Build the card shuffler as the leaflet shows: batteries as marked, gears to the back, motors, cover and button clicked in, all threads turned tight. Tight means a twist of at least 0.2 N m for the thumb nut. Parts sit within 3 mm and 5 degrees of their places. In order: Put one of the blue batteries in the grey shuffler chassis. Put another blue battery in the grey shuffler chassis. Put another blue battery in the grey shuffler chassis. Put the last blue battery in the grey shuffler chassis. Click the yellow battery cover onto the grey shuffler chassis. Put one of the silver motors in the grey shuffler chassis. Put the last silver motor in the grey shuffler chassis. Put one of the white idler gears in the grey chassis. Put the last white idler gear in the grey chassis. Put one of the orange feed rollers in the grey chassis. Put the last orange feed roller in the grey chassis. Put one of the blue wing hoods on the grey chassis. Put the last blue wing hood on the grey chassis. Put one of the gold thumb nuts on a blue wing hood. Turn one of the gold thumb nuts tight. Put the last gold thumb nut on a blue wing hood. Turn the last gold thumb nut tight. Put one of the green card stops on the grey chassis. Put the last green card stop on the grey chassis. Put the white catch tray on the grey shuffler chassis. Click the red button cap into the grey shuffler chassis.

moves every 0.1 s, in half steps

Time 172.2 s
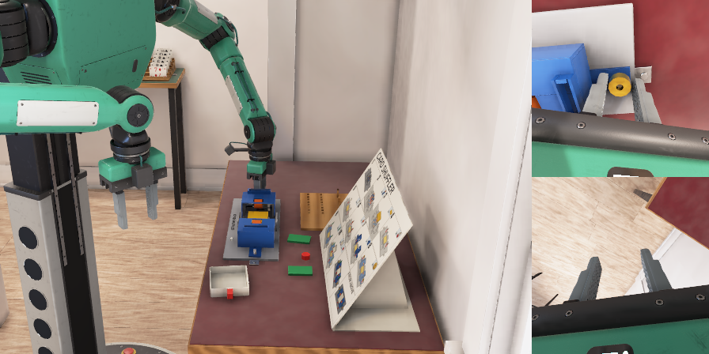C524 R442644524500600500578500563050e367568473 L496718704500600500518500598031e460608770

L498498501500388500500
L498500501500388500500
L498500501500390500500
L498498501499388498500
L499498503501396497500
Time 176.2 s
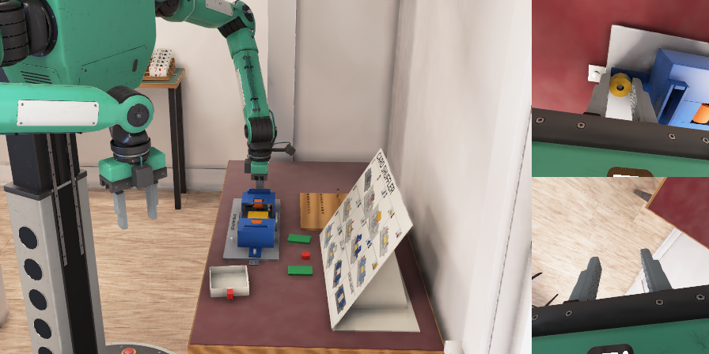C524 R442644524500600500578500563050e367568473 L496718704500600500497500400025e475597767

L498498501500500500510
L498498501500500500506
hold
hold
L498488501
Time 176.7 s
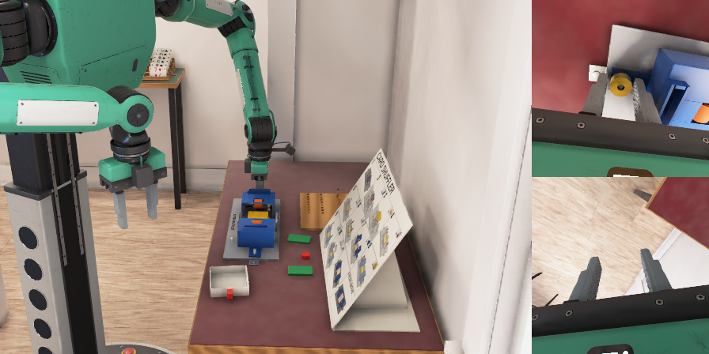C524 R442644524500600500578500563050e367568473 L496718705500600500497500400031e475597767

L500472500
L512454502500490500500
L535440506499472503500
L566442506497450503509
L596458504498428505500
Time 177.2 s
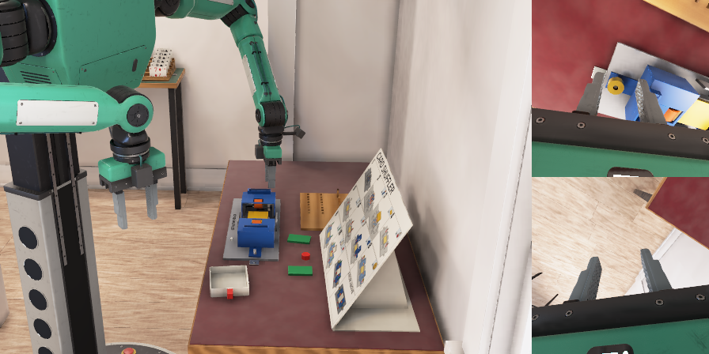C524 R442644524500600500578500563050e367568473 L506705705498600499523499403040e477589769

L615474498496410506500
L619484487494404507500
L619490477493404505500
L617492469495406502500
L614494461495406502500
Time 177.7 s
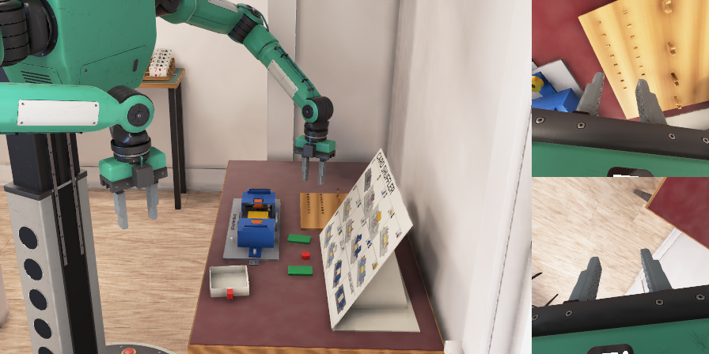C524 R442644524500600500578500563050e367568473 L538702699497600491590499456040e481599762

L614496452494406501500
L611498445493406499500
L613500438493406499500
L611502430493406499500
L606504423494408496500
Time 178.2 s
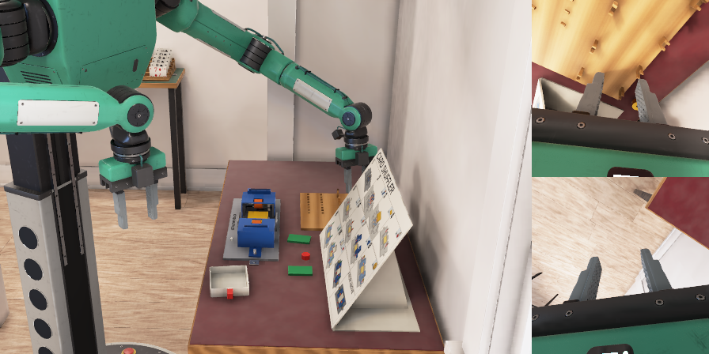C524 R442644524500600500578500563050e367568473 L569702683507599485591500541040e490617743

L598506420496416495500
L587510420496424495500
L567518434498440495500
L545524452498460495500
L525524472500476496500
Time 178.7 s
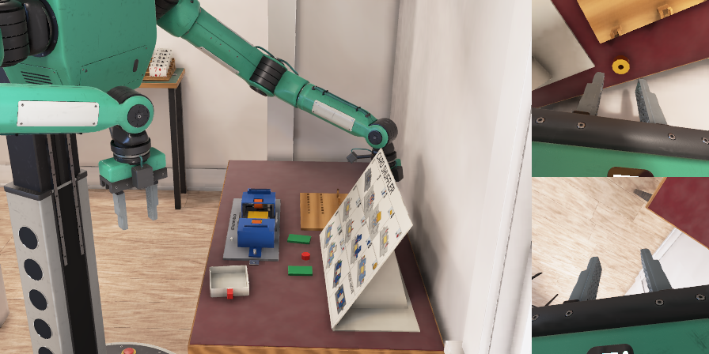C524 R442644524500600500578500563050e367568473 L587707665516598488555501583040e500627717

L509520490501490497500
L501516497
L499510503
L498506501499500498500
L498502501
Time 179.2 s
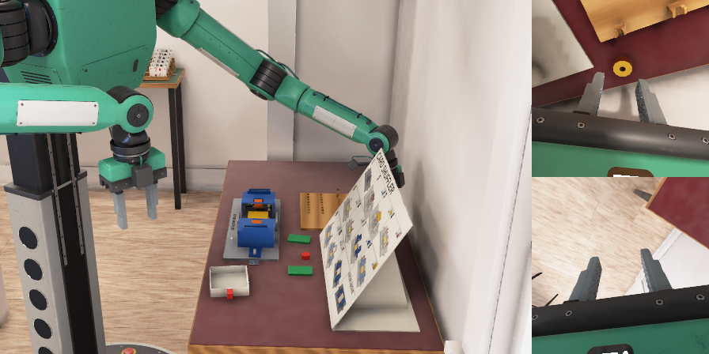C524 R442644524500600500578500563050e367568473 L588711664518598489553500585040e500628713

hold
hold
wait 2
L499512503
L499528503
L499534503
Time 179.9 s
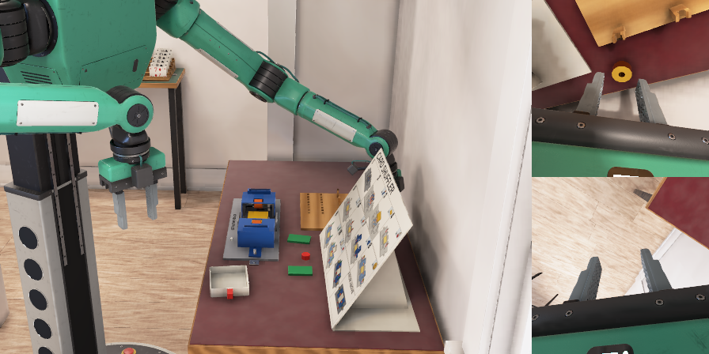C524 R442644524500600500578500563050e367568473 L589715665518598489553500585040e500629711

L499532503
L498524501
L498514501
L498506501
L498502501500500500460
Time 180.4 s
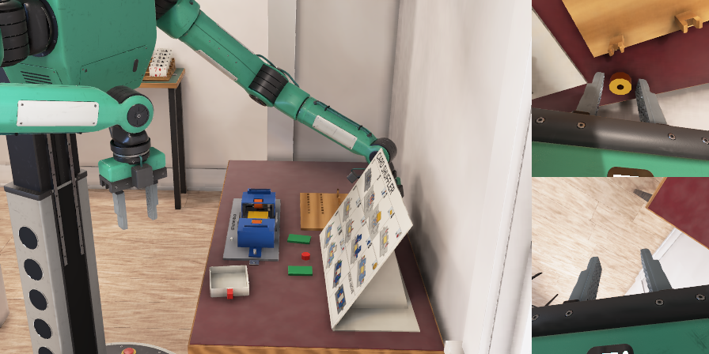C524 R442644524500600500578500563050e367568473 L589720665518598489553500585038e500631707

hold
hold
hold
L498494501
L498480501
L498460501
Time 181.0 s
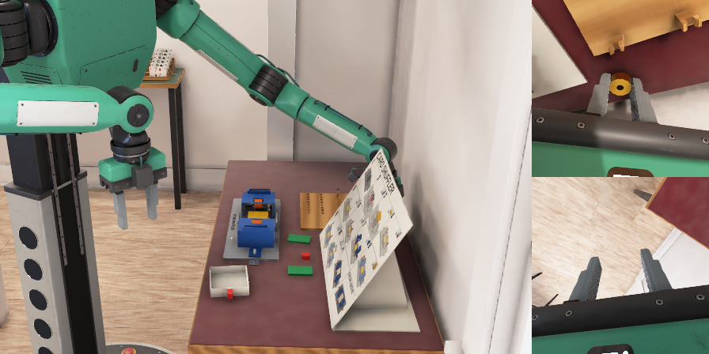C524 R442644524500600500578500563050e367568473 L589719665518598489553500585025e500631708

L498428501
L499400503e509468551
L500382500
L500374500
L500372500
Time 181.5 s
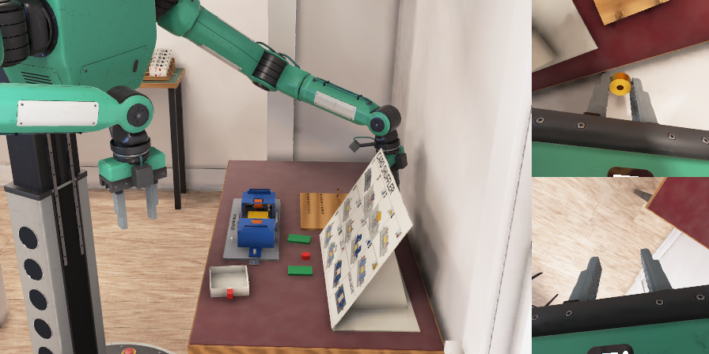C524 R442644524500600500578500563050e367568473 L589693665518598489553500585025e502623721

L500374500
L499376498
L500376500
L500382500
L496398500498498501500
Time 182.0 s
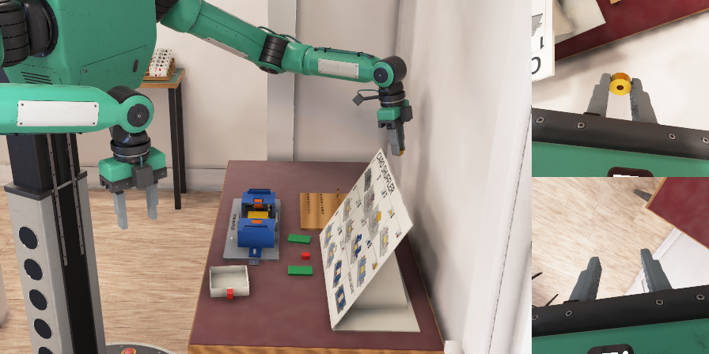C524 R442644524500600500578500563050e367568473 L589660665518598489553500585025e505612728

L475424498496488502500e505474517
L451450497493476505500
L421484493490460507500
L395512485488448507500
L384534479490444507500
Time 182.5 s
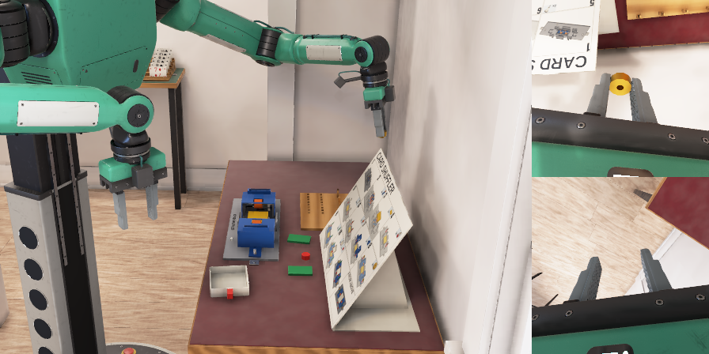C524 R442644524500600500578500563050e367568473 L573651663517598488527507596025e500611737

L385544472491444504500
L384552465495444502500
L389554461496446502500
L393556459496448502500
L394560457498450501500
